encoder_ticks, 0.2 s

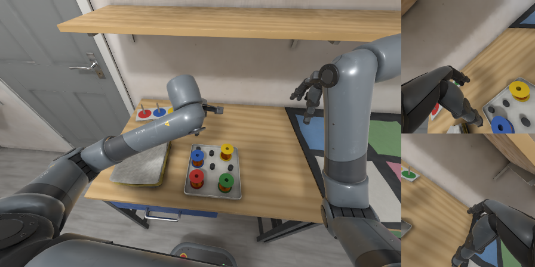R joints 34 25 -1 122 24 -115 23, 556 -252 1092, 0 0 -100, 100 0 0, 96, tips 17 -13 122, 29 106 123, 6 107 125, -18 107 121. L joints 39 40 -42 127 28 -99 62, 533 77 1000, 0 0 -100, -100 4 0, 87, tips 17 4 125, 28 -98 126, 6 -102 125, -13 -40 66. Torso joints 651. Base. Head 9 49. Camera 128 12 1403, 65 10 -75, 15 -99 0
2430,2332,2038,3439,2316,739,2305,96,17,-13,122,29,106,123,6,107,125,-18,107,121,2497,2502,1570,3489,2368,923,2750,87,17,4,125,28,-98,126,6,-102,125,-13,-40,66,651,0,0,2048,2146,2603

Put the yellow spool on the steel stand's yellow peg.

2430,2331,2038,3439,2316,739,2306,96,17,-13,122,29,106,124,6,107,125,-18,107,121,2504,2458,1510,3479,2322,925,2784,83,17,5,124,28,-100,125,6,-101,125,-13,-40,67,651,0,0,2048,2148,2603
